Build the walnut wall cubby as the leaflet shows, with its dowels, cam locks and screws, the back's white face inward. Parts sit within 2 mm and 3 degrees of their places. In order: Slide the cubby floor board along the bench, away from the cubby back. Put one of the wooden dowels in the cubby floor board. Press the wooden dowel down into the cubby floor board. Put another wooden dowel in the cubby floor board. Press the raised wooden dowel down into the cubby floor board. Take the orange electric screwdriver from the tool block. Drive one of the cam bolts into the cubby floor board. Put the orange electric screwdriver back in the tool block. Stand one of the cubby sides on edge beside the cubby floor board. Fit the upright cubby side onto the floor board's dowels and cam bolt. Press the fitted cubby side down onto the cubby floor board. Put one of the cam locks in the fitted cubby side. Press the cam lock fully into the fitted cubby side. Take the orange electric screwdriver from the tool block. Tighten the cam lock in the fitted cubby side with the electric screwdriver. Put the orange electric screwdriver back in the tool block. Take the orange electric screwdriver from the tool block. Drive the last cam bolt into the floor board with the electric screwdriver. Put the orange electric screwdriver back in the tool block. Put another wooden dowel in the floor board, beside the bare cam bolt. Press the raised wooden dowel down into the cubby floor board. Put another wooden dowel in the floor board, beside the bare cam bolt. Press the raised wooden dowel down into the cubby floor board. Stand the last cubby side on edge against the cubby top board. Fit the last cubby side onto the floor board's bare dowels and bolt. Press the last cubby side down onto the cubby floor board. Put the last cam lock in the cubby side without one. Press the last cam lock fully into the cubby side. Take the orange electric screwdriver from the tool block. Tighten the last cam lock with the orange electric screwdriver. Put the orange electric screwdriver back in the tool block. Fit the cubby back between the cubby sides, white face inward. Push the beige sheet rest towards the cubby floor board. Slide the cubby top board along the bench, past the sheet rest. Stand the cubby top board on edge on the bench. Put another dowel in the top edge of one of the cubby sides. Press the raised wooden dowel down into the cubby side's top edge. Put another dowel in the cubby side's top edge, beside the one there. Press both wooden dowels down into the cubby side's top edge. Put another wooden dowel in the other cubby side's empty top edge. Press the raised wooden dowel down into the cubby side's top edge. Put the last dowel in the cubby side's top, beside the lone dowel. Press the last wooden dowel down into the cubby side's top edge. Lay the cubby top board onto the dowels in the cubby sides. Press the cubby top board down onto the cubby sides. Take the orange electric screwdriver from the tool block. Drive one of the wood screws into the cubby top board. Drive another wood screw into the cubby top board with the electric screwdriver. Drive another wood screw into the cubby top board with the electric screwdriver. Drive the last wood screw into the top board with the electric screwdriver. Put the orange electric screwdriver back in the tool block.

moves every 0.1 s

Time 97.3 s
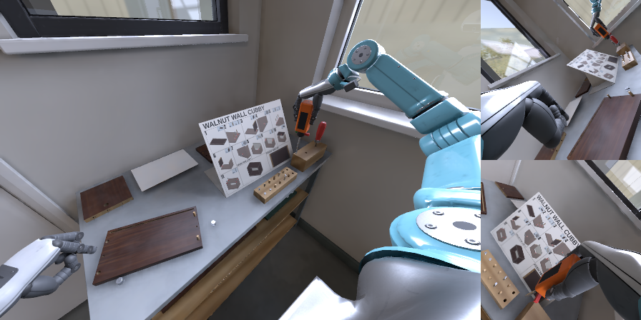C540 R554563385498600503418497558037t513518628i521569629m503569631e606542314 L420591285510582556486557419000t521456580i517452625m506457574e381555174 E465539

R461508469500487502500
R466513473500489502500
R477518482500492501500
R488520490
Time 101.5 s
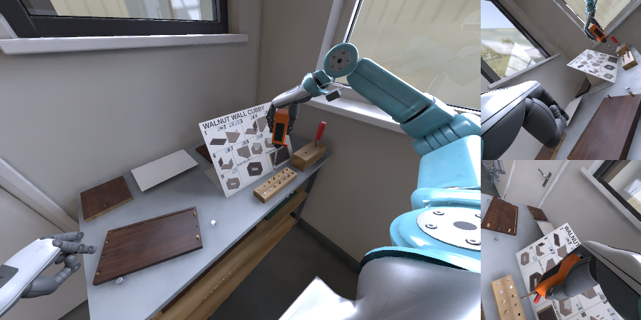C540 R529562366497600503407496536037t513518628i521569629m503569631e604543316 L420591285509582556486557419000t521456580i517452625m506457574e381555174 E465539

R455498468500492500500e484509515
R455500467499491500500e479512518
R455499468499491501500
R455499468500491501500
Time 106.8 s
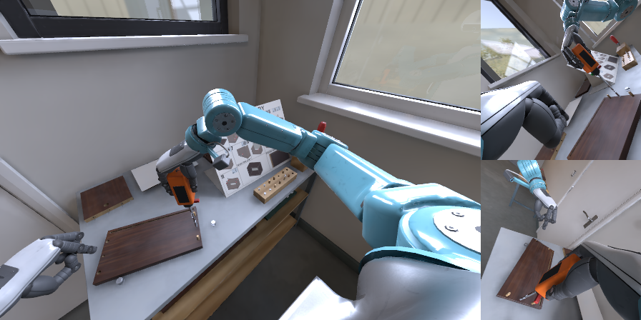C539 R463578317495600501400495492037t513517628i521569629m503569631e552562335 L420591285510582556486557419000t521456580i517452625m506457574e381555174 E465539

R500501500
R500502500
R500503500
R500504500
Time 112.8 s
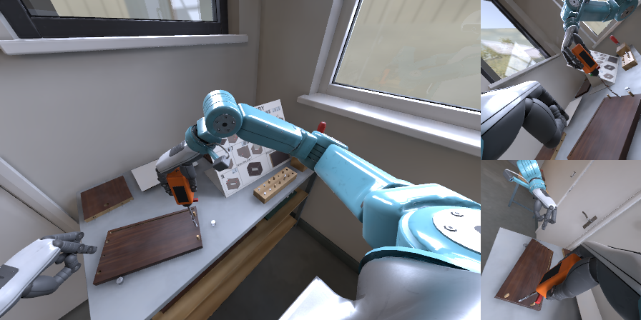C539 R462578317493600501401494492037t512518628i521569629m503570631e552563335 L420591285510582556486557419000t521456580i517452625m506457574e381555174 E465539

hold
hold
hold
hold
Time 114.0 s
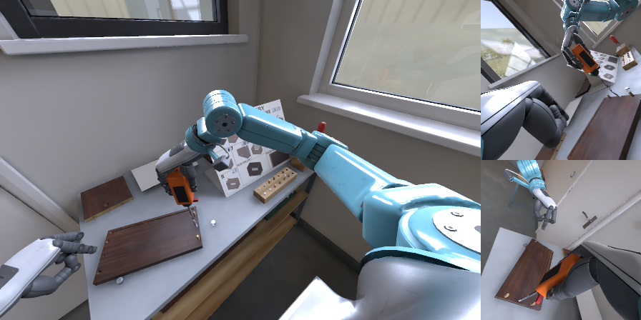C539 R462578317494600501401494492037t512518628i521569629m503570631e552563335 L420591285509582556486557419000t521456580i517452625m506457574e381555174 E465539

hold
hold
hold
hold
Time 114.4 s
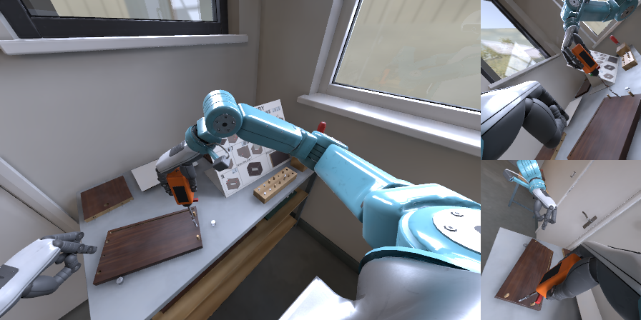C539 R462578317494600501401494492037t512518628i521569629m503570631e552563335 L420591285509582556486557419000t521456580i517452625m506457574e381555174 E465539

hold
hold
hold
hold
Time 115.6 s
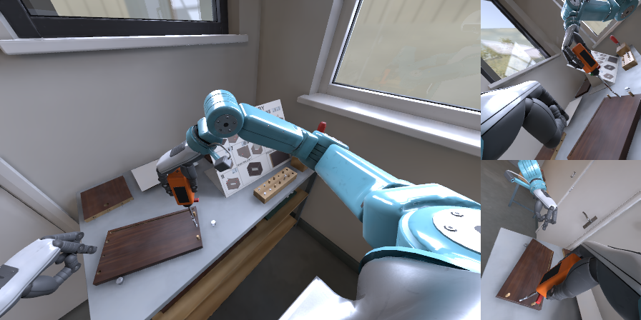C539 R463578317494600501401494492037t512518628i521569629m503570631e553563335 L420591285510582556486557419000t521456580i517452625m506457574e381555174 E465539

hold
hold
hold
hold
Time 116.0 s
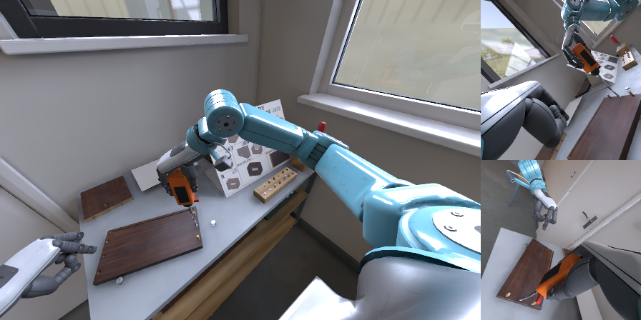C539 R463578317494600501401494492037t512518628i521569629m503570631e553563335 L420591285510582556486557419000t521456580i517452625m506457574e381555174 E465539

hold
R501504500
hold
hold
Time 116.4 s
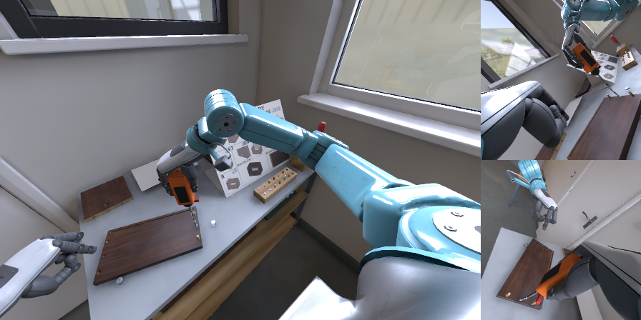C539 R463578317494600501401494492037t512518628i521569629m503570631e553562335 L420591285509582556486557419000t521456580i517452625m506457574e381555174 E465539

hold
hold
hold
hold
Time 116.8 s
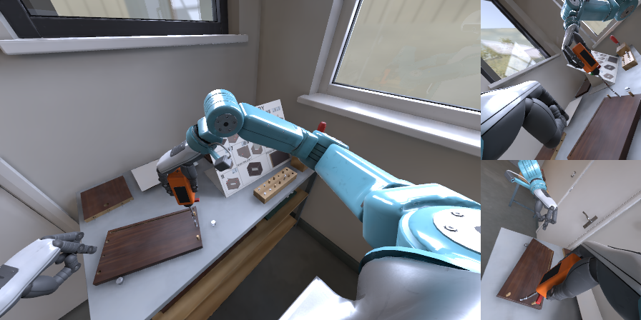C539 R463578317494600501401494492037t512518628i521569629m503570631e553562335 L420591285510582556486557419000t521456580i517452625m506457574e381555174 E465539

hold
hold
hold
hold
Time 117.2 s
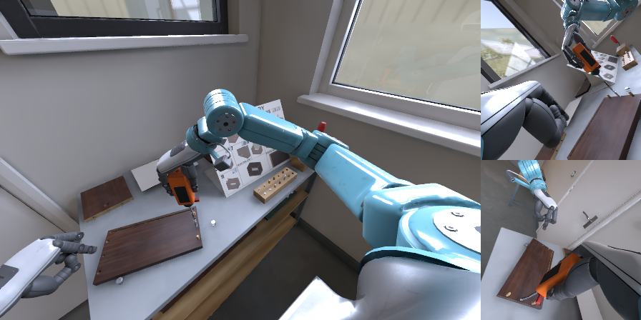C539 R463578317494600501401494492037t512518628i521569629m503570631e553562335 L420591285510582556486557419000t521456580i517452625m506457574e381555174 E465539

hold
hold
hold
hold
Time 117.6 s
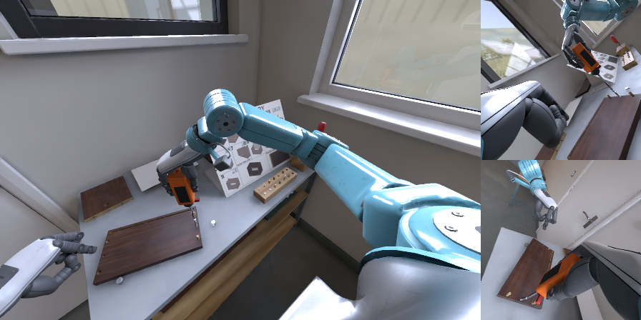C539 R463578317494600501400494492037t511518628i521569629m503570631e553562335 L420591285510582556486557419000t521456580i517452625m506457574e381555174 E465539

hold
hold
hold
hold
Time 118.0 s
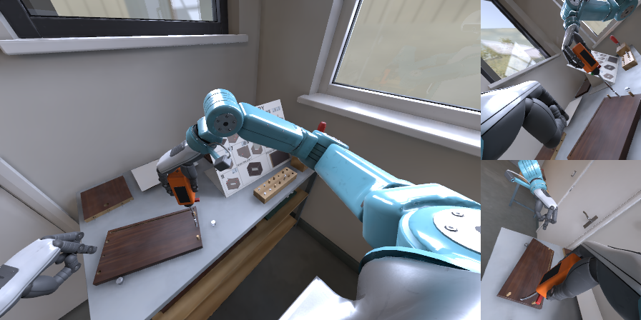C539 R463578317494600501400495492037t511518628i521569629m503570631e552562335 L420591285510582556486557419000t521456580i517452625m506457574e381555174 E465539

hold
hold
hold
hold
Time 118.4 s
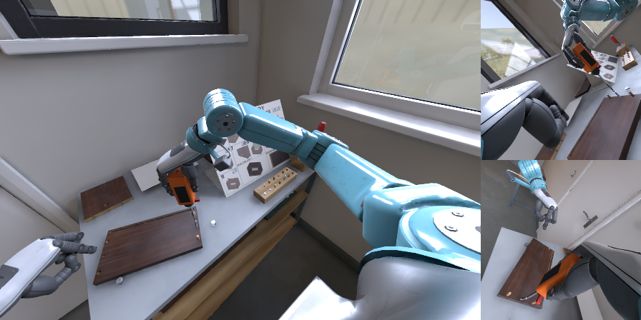C539 R463578317495600501400495492037t511518628i521569629m503570631e552562335 L420591285510582556486557419000t521456580i517452625m506457574e381555174 E465539

hold
hold
hold
hold
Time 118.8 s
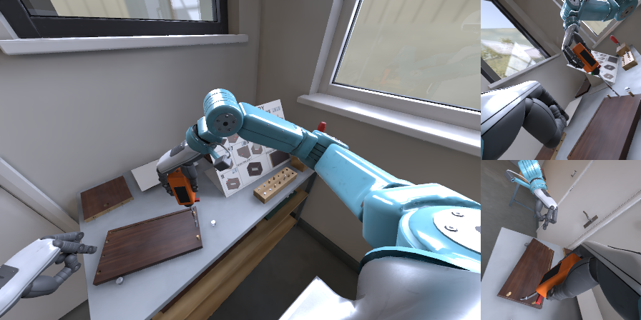C539 R463578317495600501400495492037t511518628i521569629m503570631e552562335 L420591285510582556486557419000t521456580i517452625m506457574e381555174 E465539

hold
hold
hold
hold
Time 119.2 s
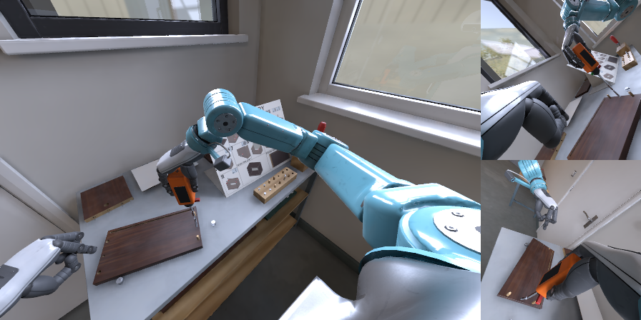C539 R463578317495600501400495492037t511518628i521569629m503570631e552562335 L420591285509582556486557419000t521456580i517452625m506457574e381555174 E465539

hold
hold
hold
hold
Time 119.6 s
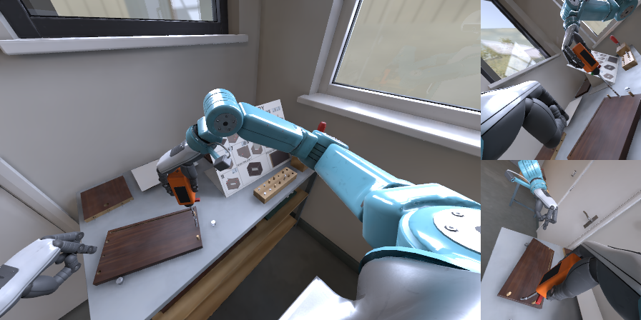C539 R463578317495600501400495492037t511518628i521569629m503570631e552562335 L420591285509582556486557419000t521456580i517452625m506457574e381555174 E465539

hold
hold
hold
hold
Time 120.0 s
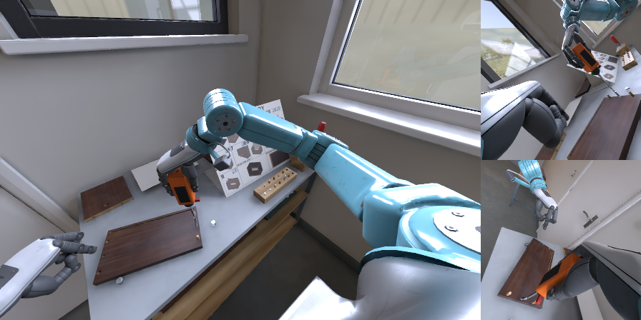C539 R463578317495600501400495492037t511518628i521569629m503570631e552562335 L420591285510582556486557419000t521456580i517452625m506457574e381555174 E465539

hold
hold
hold
R500504499
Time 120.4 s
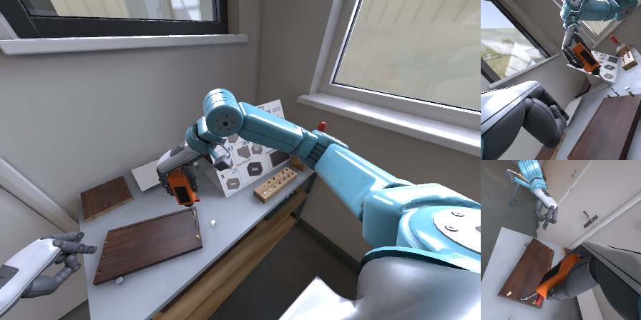C539 R463578317495600501400495492037t511518628i521569629m503570631e552562335 L420591285510582556486557419000t521456580i517452625m506457574e381555174 E465539

R500504498
hold
R501503498
R501503498
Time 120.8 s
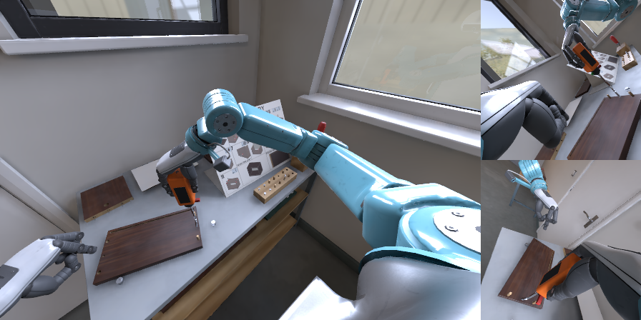C539 R463578316495600501400495492037t511518627i521569629m503570631e552562335 L420591285510582556486557419000t521456580i517452625m506457574e381555174 E465539

R500503498
hold
hold
hold
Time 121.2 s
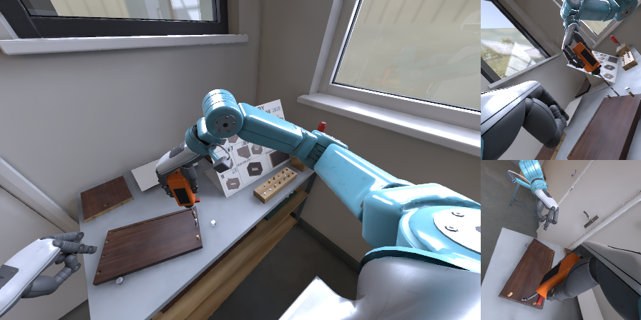C539 R463578316495600501400495492037t511518627i521569629m503570631e552562335 L420591285510582556486557419000t521456580i517452625m506457574e381555174 E465539

hold
hold
hold
hold
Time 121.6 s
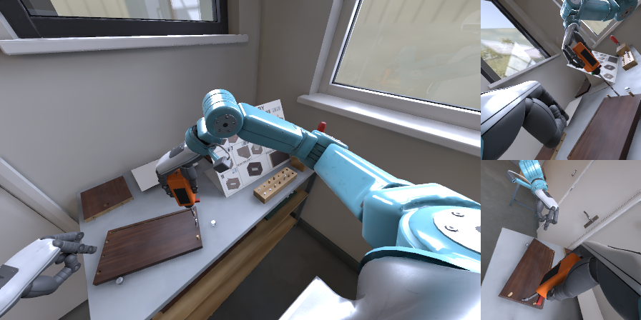C539 R463578316495600502400495492037t511518627i521569629m503570631e552562335 L420591285509582556486557419000t521456580i517452625m506457574e381555174 E465539

hold
hold
hold
hold
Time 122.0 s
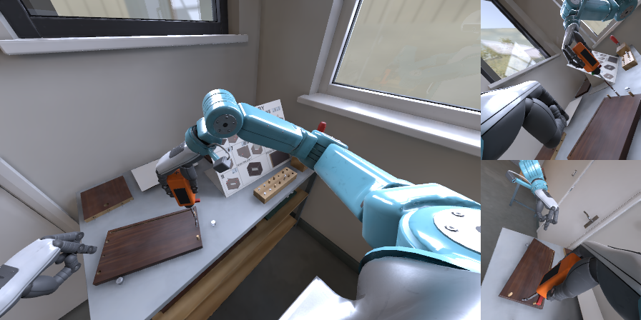C539 R463578316495600501400495492037t511518627i521569629m503570631e552562335 L420591285509582556486557419000t521456580i517452625m506457574e381555174 E465539

hold
hold
hold
hold
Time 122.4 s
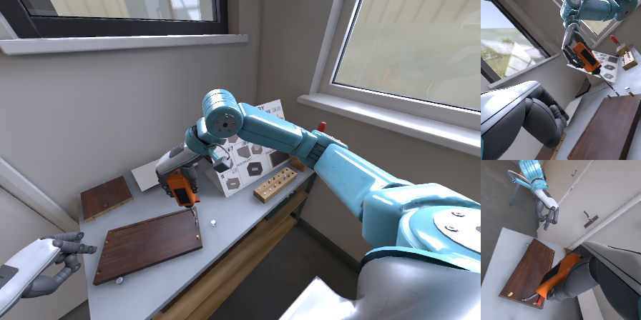C539 R463578316495600501400495492037t511517627i521569629m503570631e552562335 L420591285510582556486557419000t521456580i517452625m506457574e381555174 E465539

hold
hold
hold
hold
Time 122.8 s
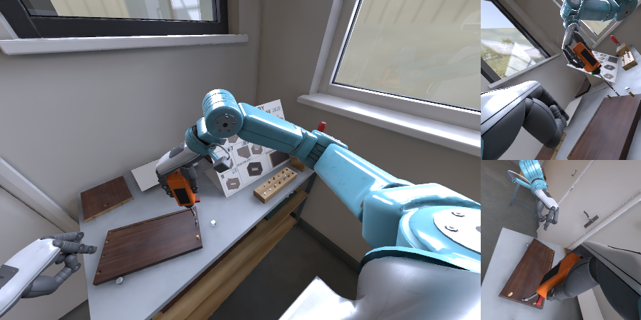C539 R463578316495600501400495492037t511517627i521569629m503570631e552562335 L420591285510582556486557419000t521456580i517452625m506457574e381555174 E465539

hold
hold
hold
hold
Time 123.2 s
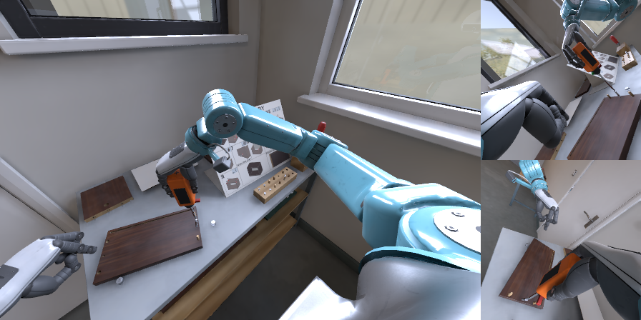C539 R463578316495600501400495492037t511517627i521569629m503570631e552562335 L420591285510582556486557419000t521456580i517452625m506457574e381555174 E465539

hold
hold
hold
R500502499
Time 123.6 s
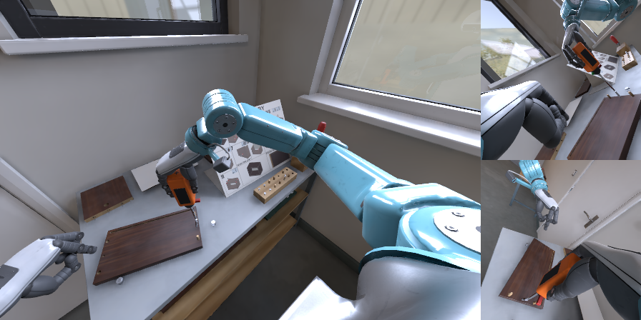C539 R463578316495600501400495492037t511517627i521569629m503570631e552562335 L420591285510582556486557419000t521456580i517452625m506457574e381555174 E465539

R500501499
hold
R499500499
R499499499
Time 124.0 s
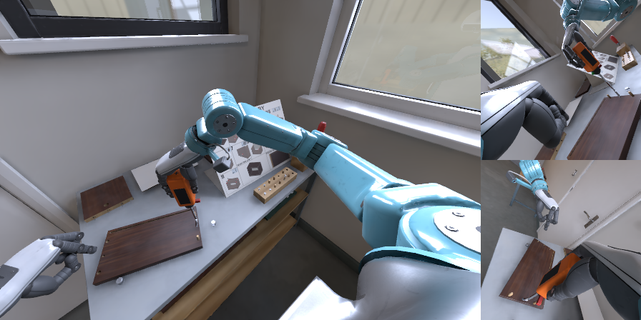C539 R463578316496600501400496492037t511517627i521569629m503570631e552562335 L420591285510582556486557419000t521456580i517452625m506457574e381555174 E465539

R499498499
hold
hold
hold
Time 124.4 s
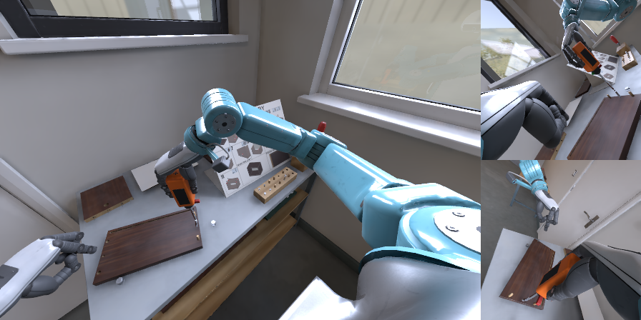C539 R463577315496600501400496492037t511517628i521569629m503569631e551562335 L420591285510582556486557419000t521456580i517452625m506457574e381555174 E465539

hold
hold
R500499501
R500499502499500501500
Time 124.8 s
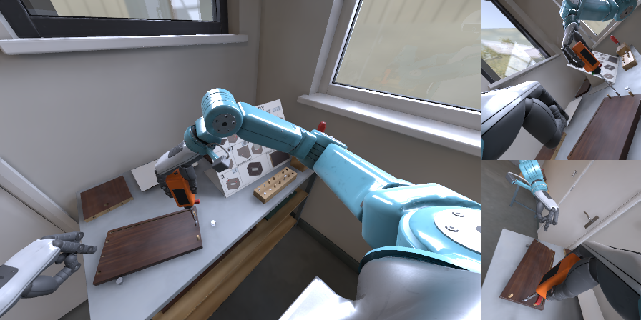C539 R463577315495600501400495492037t512517628i521569629m503569631e552562335 L420591285509582556486557419000t521456580i517452625m506457574e381555174 E465539

R500499502498500501500
hold
R500499501498500500500
R500499501
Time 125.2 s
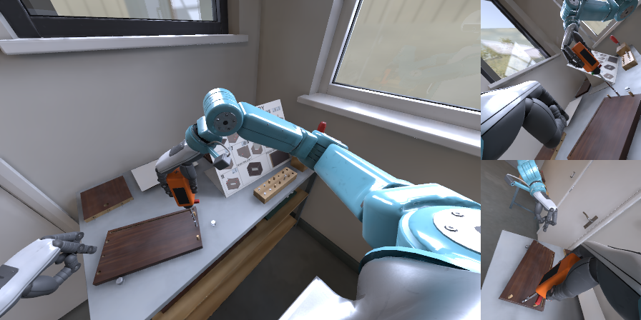C539 R463577316495600498400494492037t512517628i521569629m503569631e552562335 L420591285510582556486557419000t521456580i517452625m506457574e381555174 E465539

R500499502498500501500
R500499502
R500499502499500501500
R500499501499500500500
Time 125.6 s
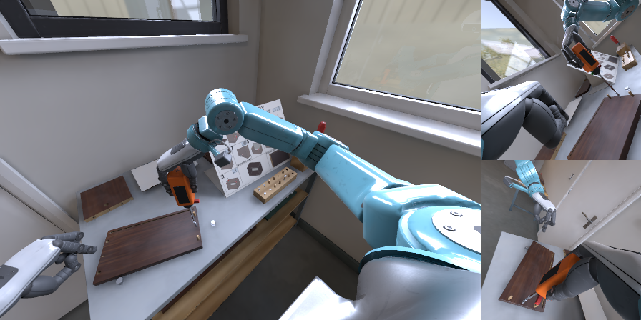C539 R463577317493600496401493492037t512517628i521569629m503569631e553563335 L420591285510582556486557419000t521456580i517452625m506457574e381555174 E465539

R500499501498500500500
R500499501
R500499501499500501500
hold
